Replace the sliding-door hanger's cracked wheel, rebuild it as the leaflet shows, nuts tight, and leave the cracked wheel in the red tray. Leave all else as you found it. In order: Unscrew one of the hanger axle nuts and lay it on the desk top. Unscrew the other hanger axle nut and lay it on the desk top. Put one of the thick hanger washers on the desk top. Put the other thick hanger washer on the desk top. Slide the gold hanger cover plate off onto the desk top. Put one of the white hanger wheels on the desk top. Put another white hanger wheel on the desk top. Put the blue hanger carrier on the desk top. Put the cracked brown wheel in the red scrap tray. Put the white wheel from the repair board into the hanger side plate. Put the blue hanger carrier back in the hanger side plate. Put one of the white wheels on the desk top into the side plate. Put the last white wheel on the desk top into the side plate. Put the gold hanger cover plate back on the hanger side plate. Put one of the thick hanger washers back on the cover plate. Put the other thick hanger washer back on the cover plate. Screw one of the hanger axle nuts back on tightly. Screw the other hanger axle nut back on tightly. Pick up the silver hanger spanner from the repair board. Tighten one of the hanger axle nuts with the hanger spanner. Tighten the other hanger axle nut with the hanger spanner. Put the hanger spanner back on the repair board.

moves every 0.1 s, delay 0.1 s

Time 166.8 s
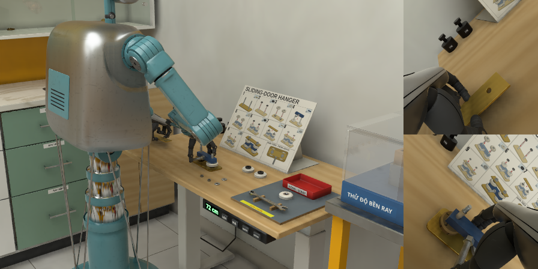C518 R499681725500600500584500553076t515503625i521593626m504594625e504625643 L453687795500600499420500440017t518476607i517433608m506455563e367613801

R500459500
R500467500
R500484501
R500496501e503497503
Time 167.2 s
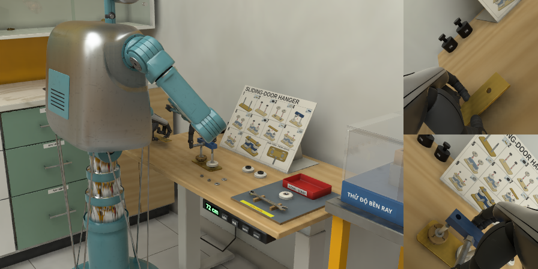C518 R499665725500600500584500554075t515503625i521593626m504594625e507623644 L453687795500600499420500440017t518476607i517433608m506455563e367613801

hold
hold
hold
R513499483
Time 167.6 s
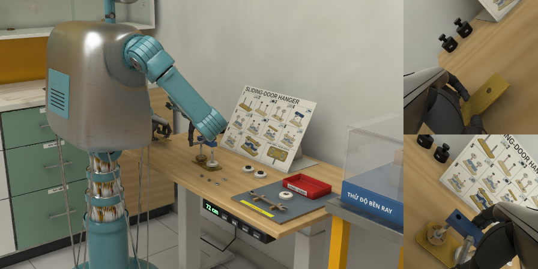C518 R499665725500600500584500554075t515503625i521593626m504594625e508622645 L453687795500600499420500440017t518476607i517433608m506455563e367613801

R526499467
R531500459
R531500459e510471453 Lt499494497
R531499460e509467455
